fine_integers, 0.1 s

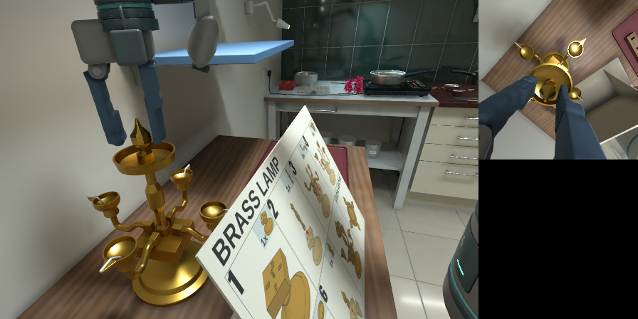R 609 311 283, -1 0 -100, -68 -74 0, 39. Base. Camera 300 524 412, 53 -72 -45, -82 -57 -5
60941,31107,28281,-29244,11428,99,3862,0,0,0

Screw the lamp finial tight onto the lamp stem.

61717,30767,28332,-31167,4017,115,3861,5,20,-1
